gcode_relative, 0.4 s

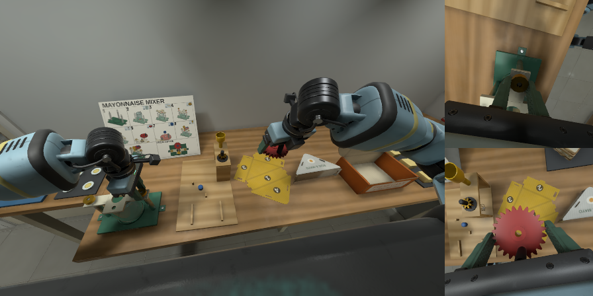R 423 -228 248, 37 3 -93, 12 -99 1, 89. L 387 223 137, 1 2 -100, -100 2 -1, 28. Base. Head -8 44. Camera 103 -11 581, 71 -10 -70, -14 -99 0

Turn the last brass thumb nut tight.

T1 G91 G1 X0.0 Y0.0 Z0.0 A0.0 B0.0 C0.0 S77.8
T2 G91 G1 X-0.6 Y0.3 Z0.8 A-0.2 B-0.1 C-15.4 S23.8
